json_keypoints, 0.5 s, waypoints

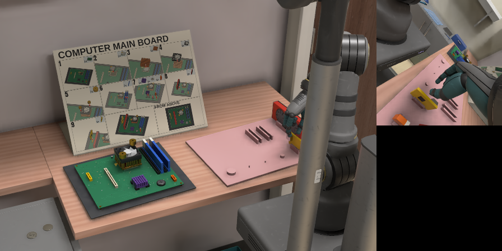R 308 -56 951, 0 1 -100, -12 99 1, 8, tips 13 24 105, 13 54 105, 5 37 62. Base. Camera -859 780 1831, 78 -34 -52, -40 -92 1
{"arm": {"points": [308.4, -57.0, 1071.3, 310.1, -69.8, 951.2, 306.7, -41.6, 951.5], "thumb": [12.6, 24.3, 104.5], "index": [12.6, 54.2, 105.2], "middle": [5.2, 36.5, 62.1]}, "base": [0.0, 0.0, 0.000]}

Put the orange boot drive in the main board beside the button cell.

{"arm": {"points": [307.7, -127.9, 1059.3, 309.4, -141.7, 939.3, 306.5, -113.2, 939.4], "thumb": [12.7, 24.0, 104.6], "index": [12.3, 54.5, 105.2], "middle": [5.1, 36.5, 62.2]}, "base": [-0.1, 0.0, 0.000]}
